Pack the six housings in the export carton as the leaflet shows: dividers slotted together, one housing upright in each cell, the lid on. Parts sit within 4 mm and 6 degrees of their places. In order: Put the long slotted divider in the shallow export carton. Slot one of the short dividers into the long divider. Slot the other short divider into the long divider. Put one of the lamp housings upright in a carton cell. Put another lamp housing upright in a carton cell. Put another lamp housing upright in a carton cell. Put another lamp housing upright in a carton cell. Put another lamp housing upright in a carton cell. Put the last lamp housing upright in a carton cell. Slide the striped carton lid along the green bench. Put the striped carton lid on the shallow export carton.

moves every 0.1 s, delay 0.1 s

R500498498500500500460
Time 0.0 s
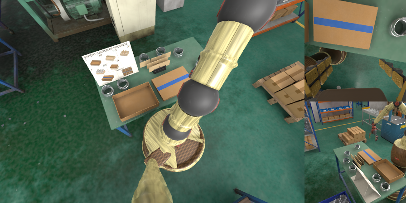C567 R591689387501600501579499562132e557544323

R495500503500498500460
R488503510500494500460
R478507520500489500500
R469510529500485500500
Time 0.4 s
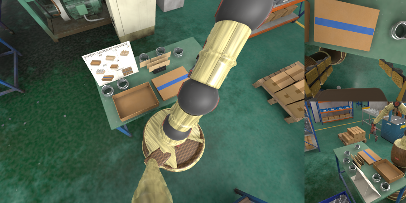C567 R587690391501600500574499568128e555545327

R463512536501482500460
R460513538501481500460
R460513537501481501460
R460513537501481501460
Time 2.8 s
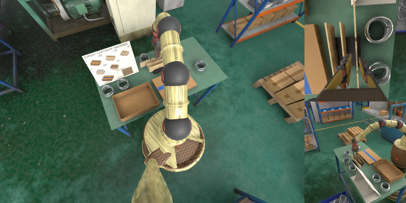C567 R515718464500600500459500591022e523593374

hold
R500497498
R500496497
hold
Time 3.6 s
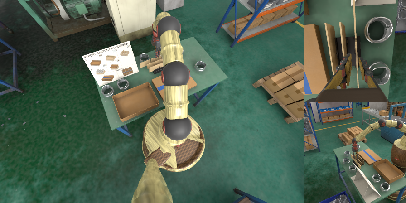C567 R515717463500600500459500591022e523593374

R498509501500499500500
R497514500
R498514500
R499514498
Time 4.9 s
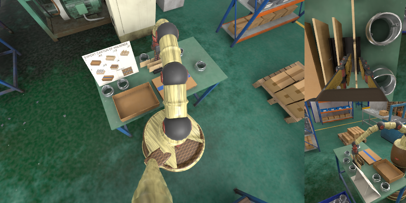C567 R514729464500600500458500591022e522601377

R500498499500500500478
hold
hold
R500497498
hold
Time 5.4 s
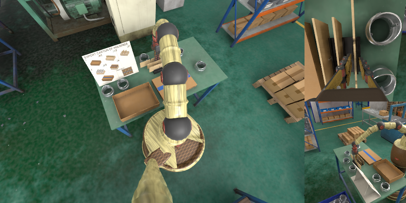C567 R514729464500600500458500591019e522602377

hold
hold
hold
hold
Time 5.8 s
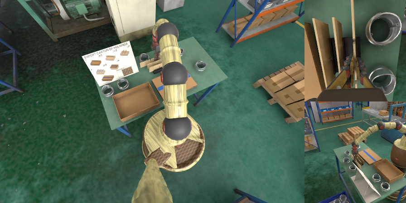C567 R514729464500600500458500591004e522601377

hold
R500496498
R500487498
R500474498
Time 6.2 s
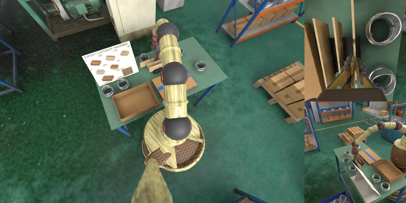C567 R514728464500600500458500591004e522600376

R500457499
R499446496
R494446486500500500500
R489454472
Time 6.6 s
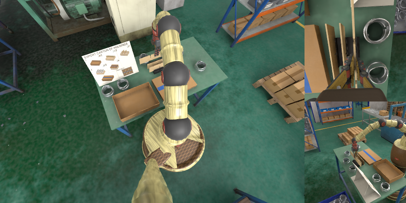C567 R513710462500600501458499591004e522587371

R482471457
R478486448
R476497443
R477498443
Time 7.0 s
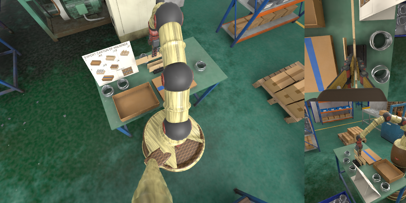C567 R505703444500600501458499591004e518571360

R477498443
R477498442
R477498442
R477498442
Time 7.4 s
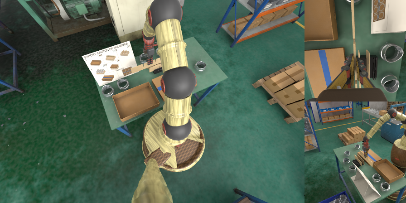C567 R496703422500600501458499591004e514561348

R477498442
R477498442
R477498443
R476498443
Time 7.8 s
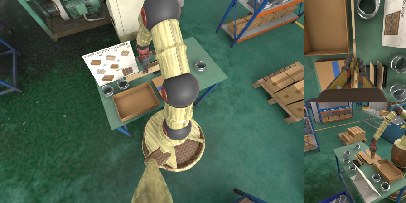C567 R487703400500600501458499591004e509553337

R476498443
R477498443499501500500
R478500444
R478501445
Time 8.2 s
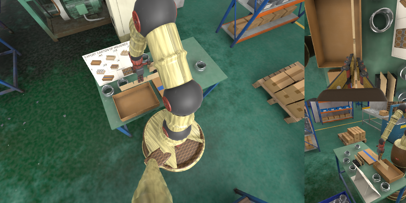C567 R477703378501600501459499591004e505548325

R479505448
R481510452e483499488
R485519460e480507497
R488525470e479512504
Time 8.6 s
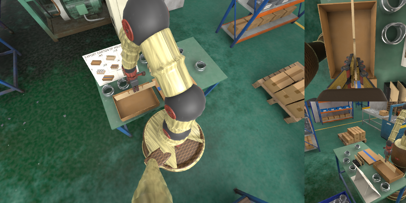C567 R469708360501600501459499591004e499547319

R494529482e481518511
R498524494e485517514
R502515499
hold
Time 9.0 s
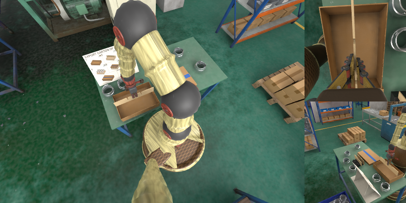C567 R468718355500600500459500591004e494553323

hold
hold
hold
hold
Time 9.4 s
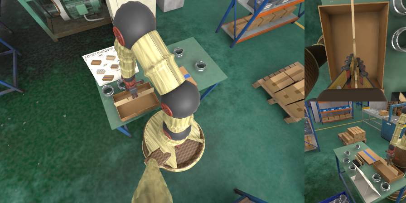C567 R467718355500600500459500591004e493553323

hold
R502499502
hold
hold
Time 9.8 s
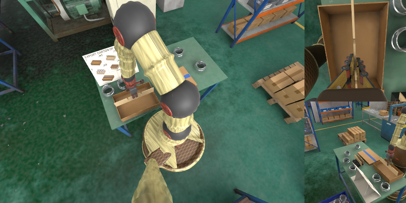C567 R468718355500600500459500591004e494553323

hold
R501503499500500502500
R500507499499499503500
R501509500499499503500
R502506501
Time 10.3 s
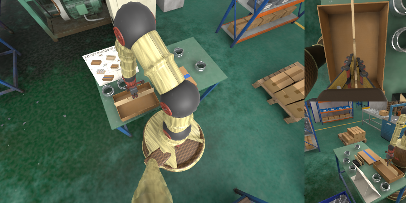C567 R467720355498600499458500591004e493555325

R503504500
R503502500500500501500
R503501500
hold
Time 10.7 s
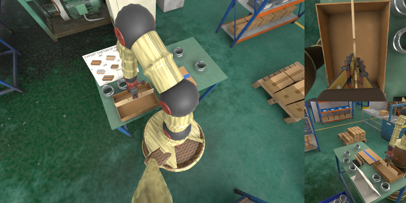C567 R468722355496600499458500591004e494556326

R502501500501500499500
R501503500501500498500
R500505499501500497500
R499507499501500498500
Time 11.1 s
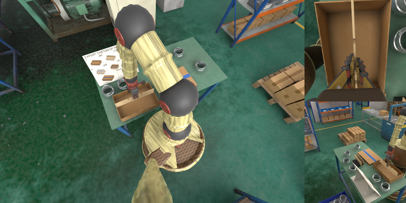C567 R468723355498600500458500591004e491557327

R500511499501500499500
R501515499
R502518499
R502520499
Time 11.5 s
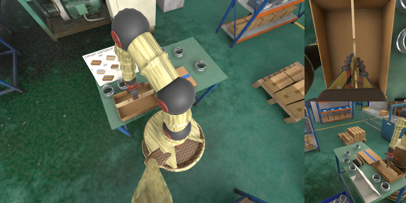C567 R468729355500600500458500591004e488562330

R501521500
R501520500
R501516499
R501511500
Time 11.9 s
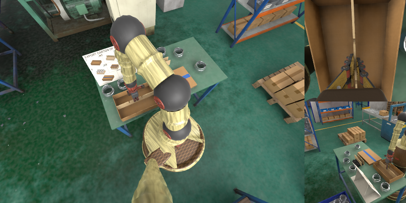C567 R468738355500600500458500591004e485569334

hold
R502503499
hold
hold
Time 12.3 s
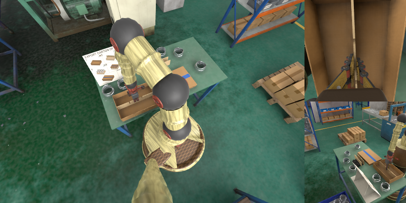C567 R467739356499600501458499591004e484569335

R501499501
hold
R501499500
hold
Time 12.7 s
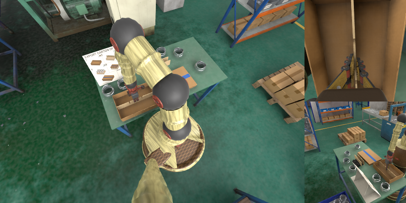C567 R467739356500600500458500591004e485569334

R502498499
hold
hold
hold
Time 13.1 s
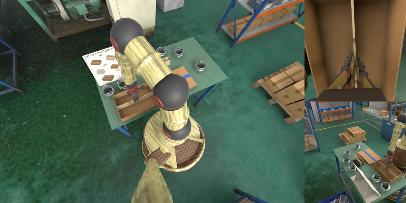C567 R468739355500600501458499591004e485569334

hold
R501498500500500500516
hold
R501499500
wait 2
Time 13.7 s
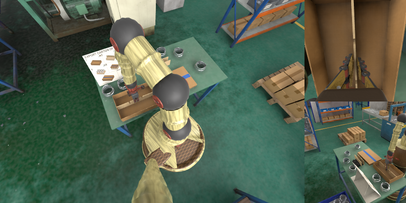C567 R467739355500600500458500591018e485569334

hold
R502493499
R502485499
R504471502
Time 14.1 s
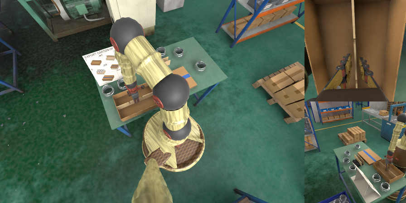C567 R468737355500600500458499591022e486567333

R507458508
R514456520
R524465533
R532479544
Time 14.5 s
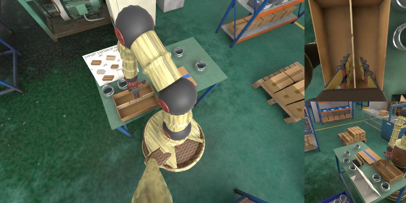C567 R473722363499600501458499591022e496556330

R535488549
R535492550
R535493549
R535492549
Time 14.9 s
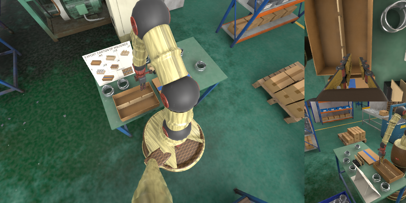C567 R486718381499600500458500591022e506556336

R536494549
R536495550
R535497550
R535497550
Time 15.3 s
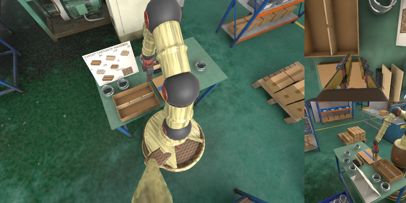C567 R500716401499600500458500591022e514560345

R535498549
R535500548
R535501548
R535502548
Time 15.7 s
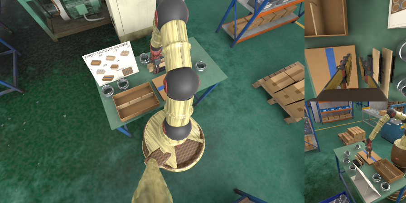C567 R513716420500600500458500591022e522566354

R534501549
R533502548
R533501547
R529501539501501500500
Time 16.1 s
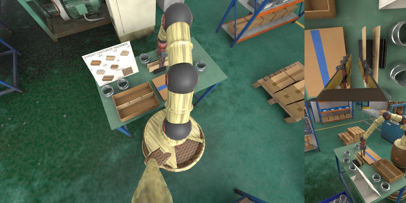C567 R527717439500600500458500591022e529576363

R522500529
R513499517
R505498507
hold
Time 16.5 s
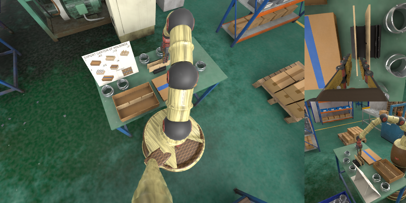C567 R533718448499600500459500591022e532581367

hold
hold
hold
hold
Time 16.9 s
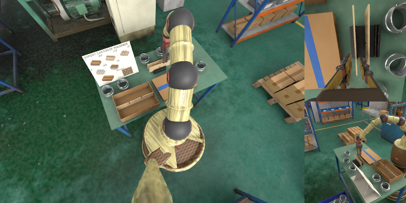C567 R533718448500600500459500591022e533581367

R500498498
R499498497
hold
hold
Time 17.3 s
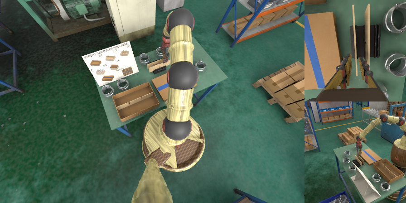C567 R533718448500600500459500591022e532581367

hold
R498505499500499500500
R497512500
R497518499
R499518500
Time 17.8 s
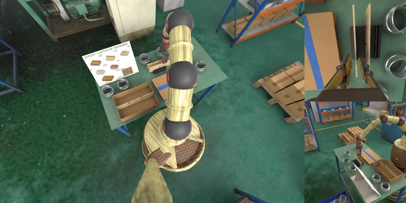C567 R532721449500600500458500591022e532585369

R500517498
R500515498
R500508498
hold
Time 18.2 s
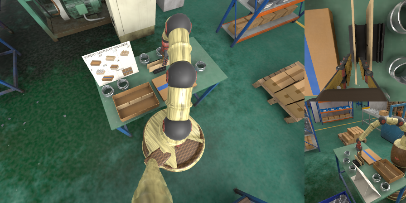C567 R532729448500600500458500591022e532589371

hold
hold
hold
R500499499500500500478
hold
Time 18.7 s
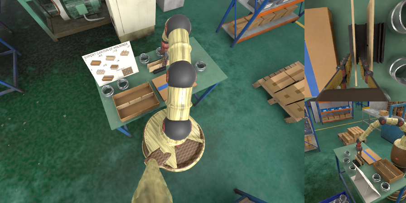C567 R532729448500600500458500591022e532589371

hold
hold
hold
hold
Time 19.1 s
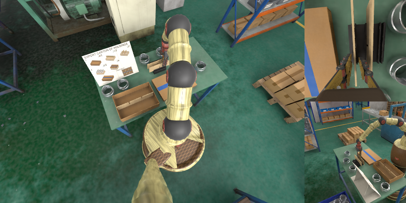C567 R532729448500600500458500591016e532589371

hold
hold
hold
hold
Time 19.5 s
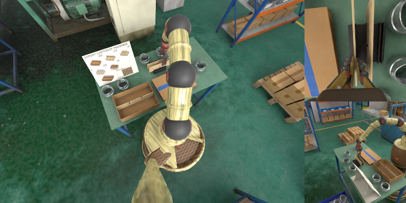C567 R532729448500600500458500591004e532589371

R500496498
R500486498
R499474498
R498457497
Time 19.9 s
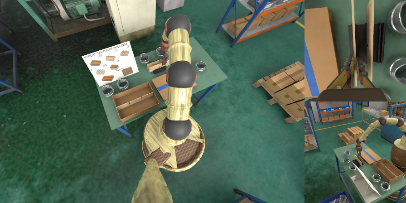C567 R532727448500600500458500591004e532586369

R496449492
R486456478500502500500
R475473461499504500500
R467489450499510499500
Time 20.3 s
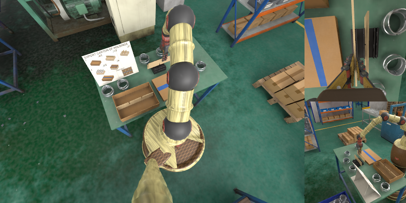C567 R529710443500600501460499592004e529572360

R466495448499517499500
R466498448499521500500
R467499448499522501500
R467499448499523501500
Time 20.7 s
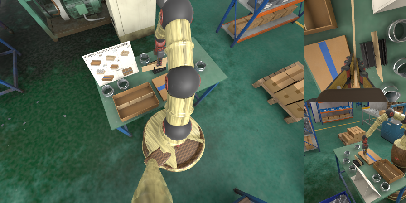C567 R516709424501600501482499598004e523562350

R467499447499523500500
R466498448499523500500
R466499447499523500500
R466499448500523501500
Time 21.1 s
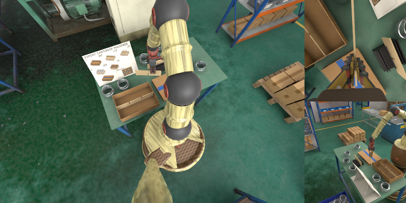C567 R502709404501600501514499599004e515556340

R466499448500523501500
R466498449500523501500
R467499448499522500500
R467499448499522500500
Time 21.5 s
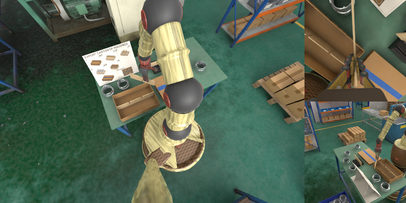C567 R488709384500600501544499590004e508551330

R467499448499523501500
R466499449499523501500
R467499449499523501500
R467500449499522501500
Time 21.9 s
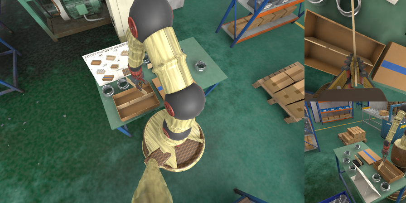C567 R475709364501600501569499572004e501548320

R468502450499522501500
R470507454499521501500
R475513460499518501500
R484519474499512501500
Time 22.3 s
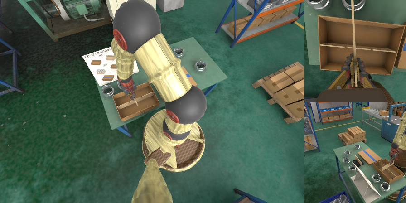C567 R462711345501600501588499548004e492549313

R492521487499506501500
R498514497
hold
hold
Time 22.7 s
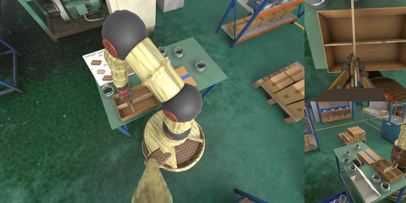C567 R459719340500600500591500541004e488553314

hold
hold
hold
hold
